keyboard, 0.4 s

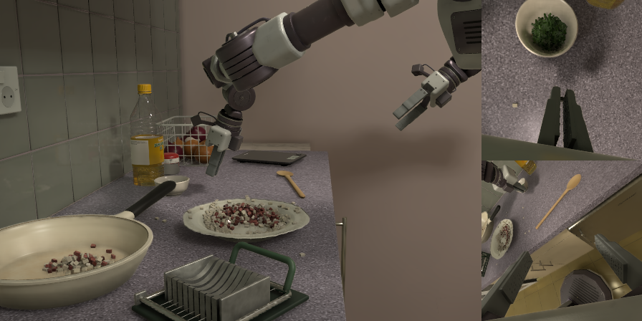R 416 140 1251, -74 67 1, 34 37 86, 104. L -82 274 1201, -34 93 13, 35 0 94, 7. Camera 318, 0 19 98, 100 1 0

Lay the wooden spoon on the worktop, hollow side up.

L> d10 r3 s35 i1 e6 j1
